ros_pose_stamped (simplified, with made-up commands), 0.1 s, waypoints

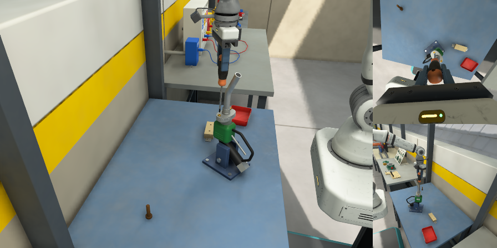R 497 -35 405, 0 0 -100, 43 -90 0, 32. Base. Camera 383 816 744, 22 -81 -55, -97 -26 0
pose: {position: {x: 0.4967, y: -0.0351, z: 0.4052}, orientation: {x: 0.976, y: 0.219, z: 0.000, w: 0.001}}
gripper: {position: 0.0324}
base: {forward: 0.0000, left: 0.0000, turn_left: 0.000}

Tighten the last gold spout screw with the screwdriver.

pose: {position: {x: 0.5068, y: -0.0459, z: 0.4121}, orientation: {x: 0.934, y: 0.358, z: 0.001, w: 0.002}}
gripper: {position: 0.0232}
base: {forward: -0.0006, left: 0.0000, turn_left: 0.000}
